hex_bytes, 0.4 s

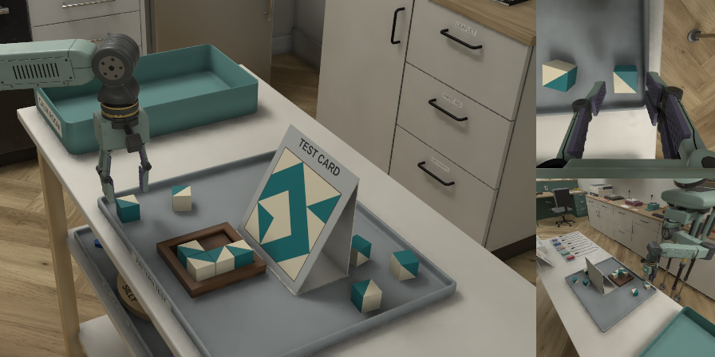R -227 753 1153, 1 100 0, -90 0 -43, 52. Base. Camera 828, 2 53 85, 100 -4 0

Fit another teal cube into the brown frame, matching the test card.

7F37FC8347F67F37FB907800800800
